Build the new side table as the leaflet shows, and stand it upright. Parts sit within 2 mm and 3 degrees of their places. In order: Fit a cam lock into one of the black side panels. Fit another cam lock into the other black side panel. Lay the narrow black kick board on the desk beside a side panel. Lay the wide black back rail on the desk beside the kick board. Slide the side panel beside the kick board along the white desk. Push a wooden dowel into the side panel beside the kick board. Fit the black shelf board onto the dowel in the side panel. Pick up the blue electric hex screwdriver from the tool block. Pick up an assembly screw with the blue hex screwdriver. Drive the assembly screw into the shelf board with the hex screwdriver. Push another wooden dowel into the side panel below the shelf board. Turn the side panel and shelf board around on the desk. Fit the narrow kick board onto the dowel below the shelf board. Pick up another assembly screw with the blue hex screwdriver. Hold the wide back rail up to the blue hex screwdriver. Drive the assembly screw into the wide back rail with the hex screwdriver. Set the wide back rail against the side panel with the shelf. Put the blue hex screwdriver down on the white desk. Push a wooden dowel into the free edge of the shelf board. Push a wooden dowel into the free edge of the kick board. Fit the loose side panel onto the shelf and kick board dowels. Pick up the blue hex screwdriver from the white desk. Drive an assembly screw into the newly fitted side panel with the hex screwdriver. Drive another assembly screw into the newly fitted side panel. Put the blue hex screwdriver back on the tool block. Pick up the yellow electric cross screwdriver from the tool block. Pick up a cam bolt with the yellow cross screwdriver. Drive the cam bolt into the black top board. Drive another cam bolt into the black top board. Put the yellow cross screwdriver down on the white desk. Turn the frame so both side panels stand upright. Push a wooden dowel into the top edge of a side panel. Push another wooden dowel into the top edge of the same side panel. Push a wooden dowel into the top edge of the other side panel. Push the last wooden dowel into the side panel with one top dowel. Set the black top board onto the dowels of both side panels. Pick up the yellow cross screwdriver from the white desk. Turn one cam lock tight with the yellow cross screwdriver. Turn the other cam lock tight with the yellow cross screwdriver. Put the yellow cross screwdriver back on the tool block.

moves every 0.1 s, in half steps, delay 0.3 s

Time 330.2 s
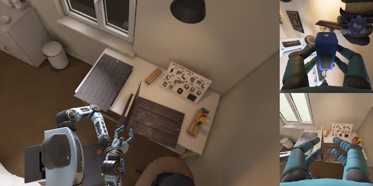C566 R502756297530542585594500466030t518477631i519523631m481523631r481477631e492770185 L495800246549474417586500550034t519525631i519474630m481474630r481524631e437846354

R496554501e501556502 L497552500i498554453m498554459r498447452e503554500
R496554501e501556502 L497552500i498554453m498554459r498447452e503554500
R497552500e501556502 L497550500i498554453m498554459r498447452e503554500
R497550500e501554502 L497550500i498554453m498554459r498447452e503552500
R497552500e500554500 L497550500i498554453m498554459r498447452e503552500
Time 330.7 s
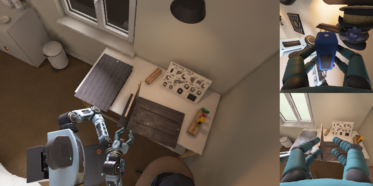C566 R502768297530542585594500466030t518477631i519523631m481523631r481477631e492782185 L495812246549474417586500550034t519525631i519474630m481474630r481524631e437858354

R496554501e500556500 L497554500i498554453m498554459r498447452e501554502
R496556501e500556500 L497554500i498554453m498554459r498447452e501554502
R496554501e501556502 L498554501i498554453m498554459r498447452e501554502
R497552500e501554502 L498550501i498554453m498554459r498447452e503554500
R497554500e501556502 L498552501i498554453m498554459r498447452e501554502
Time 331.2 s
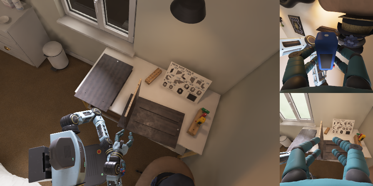C566 R502779297530542585594500466030t518477631i519523631m481523631r481477631e492793185 L495822246549474417586500550034t519525631i519474630m481474630r481524631e437869354

R497552500e500556500 L497552500i498554453m498554459r498447452e503554500
R497556500e500556500 L497554500i498554453m498554459r498447452e500554500
R496552501e501554502 L497552500i498554453m498554459r498447452e501554502
R496554501e501556502 L496552501i498554453m498554459r498447452e500554500
R496554501e501556502 L496554501i498554453m498554459r498447452e501554502
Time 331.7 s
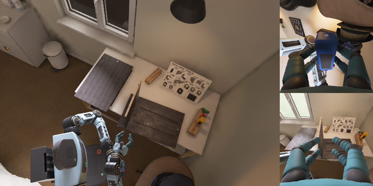C566 R502790297530542585594500466030t518477631i519523631m481523631r481477631e492804185 L495834246549474417586500550034t519525631i519474630m481474630r481524631e437880354

R498556501e500556500 L497554500i498554453m498554459r498447452e501554502
R498554501e500556500 L497552500i498554453m498554459r498447452e503554500
R497552500e501556502 L497550500i498554453m498554459r498447452e503554500
R497552500e501556502 L497552500i498554453m498554459r498447452e503554500
R496552501e501556502 L497552500i498554453m498554459r498447452e503554500
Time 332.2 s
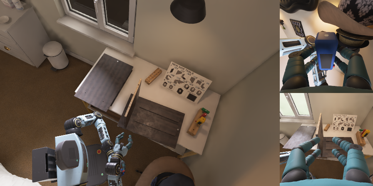C566 R502801297530542585594500466030t518477631i519523631m481523631r481477631e492815185 L495845246549474417586500550034t519525631i519474630m481474630r481524631e437891354

R497556500e500556500 L497554500i498554453m498554459r498447452e501554502
R497554500e500556500 L498554501i498554453m498554459r498447452e500554500
R497554500e500554500 L498552501i498554453m498554459r498447452e503554500
R497552500e501556502 L498552501i498554453m498554459r498447452e503554500
R497550503e500554503 L497548500i498554453m498554459r498447452e504554499
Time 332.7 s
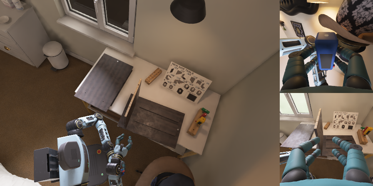C566 R502812297530542585594500466030t518477631i519523631m481523631r481477631e492827185 L495856246549474417586500550034t519525631i519474630m481474630r481524631e437903354

R497544503e501552504 L497544500i498554453m498554459r498447452e507552499
R497538500e501544504 L497536500i498554453m498554459r498447452e509546498
R497530500e500536503 L497528500i498554453m498554459r498447452e507534499
R497522500e501524502 L497518500i498554453m498554459r498447452e503522500
L497510500i498554453m498554459r498447452e500512500
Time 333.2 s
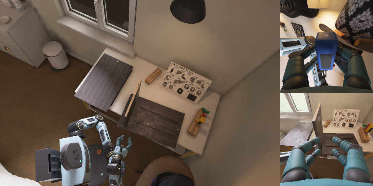C566 R502823297530542585594500466030t518477631i519523631m481523631r481477631e492838185 L495867246549474417586500550034t519525631i519474630m481474630r481524631e437914354

Li498554453m498554459r498447452
Li498554453m498554459r498447452
Li498554453m498554459r498447452
Li498554453m498554459r498447452
Li498554453m498554459r498447452
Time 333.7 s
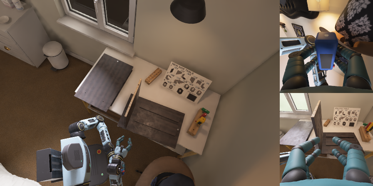C566 R502827297530542585594500466030t518477631i519523631m481523631r481477631e492843185 L495871246549474417586500550034t519525631i519474630m481474630r481524631e438919354

Li498554453m498554459r498447452
R497502500 L498500501i498554453m498554459r498447452
R497510500e500512500 L498508501i498554453m498554459r498447452e501510502
R496524501e500526500 L497524500i498554453m498554459r498447452e503524500
R497542500e500544500 L497542500i498554453m498554459r498447452e500542500
R498558501e502556499 L497558500i498554453m498554459r498447452e497552500
R498566501e502562499 L498564501i498554453m498554459r498447452e496556501
R498564501e502562499 L497564500i498554453m498554459r498447452e496558501
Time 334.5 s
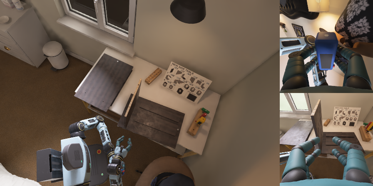C566 R502830297530542585594500466030t518477631i519523631m481523631r481477631e492844185 L495874246549474417586500550034t519525631i519474630m481474630r481524631e438920354

R497558500e500558500 L497558500i498554453m498554459r498447452e500556500
R497556500e500556500 L497556500i498554453m498554459r498447452e502556499
R497554500e500556500 L497554500i498554453m498554459r498447452e503556500
R497554500e501558502 L497554500i498554453m498554459r498447452e503556500
R497554500e501558502 L500554500i498554453m498554459r498447452e503556500
